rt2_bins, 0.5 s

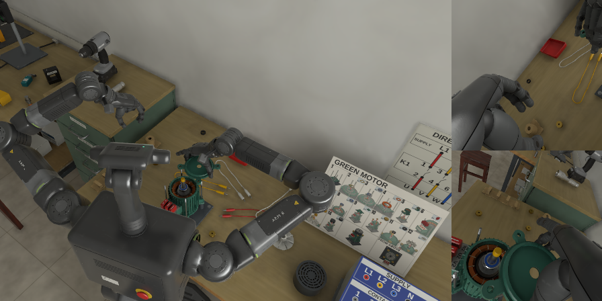R 374 -23 255, -15 5 -99, 39 92 -1, 96, tips -1 -7 121, 26 138 103, 5 109 126, -13 108 121, -37 120 88. L 421 250 351, 1 0 -100, -81 58 0, 42, tips 15 -18 124, 24 -75 125, 6 -76 126, -10 -40 66, -21 -39 59. Base. Camera -330 -319 1225, 64 18 -75, 32 -94 5

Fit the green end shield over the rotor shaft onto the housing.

0 94 155 122 129 130 159 0 128 128 128 128 128 128 128 128 128 128 128 128 128 128 128 128 129 128 128 128 128 142 128 128 128 128 128 128 128 128 128 128 128 128 128 128 128 128 128 128
